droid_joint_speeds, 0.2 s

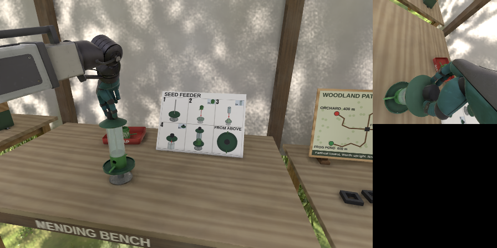R joints 47 97 52 27 -81 -76, 491 -364 271, -4 -18 -98, 90 42 -11, 44, tips 15 18 122, 24 76 123, 6 77 123, -8 31 78, -18 32 70. Torso joints 695. Base. Camera -261 -473 507, 91 -20 -36, -21 -98 -1

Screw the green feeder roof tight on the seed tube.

[0.05, -0.04, 0.179, 0.30, -1.08, -1.91, 0.67, 0.000, 0.022, 0.000, 0.000, -0.032, 0.000, 0.000, -0.032, 0.000, 0.000, 0.000, 0.000, 0.000, 0.000, 0.000, 0.000, 0.000, 0.000, 0.00]
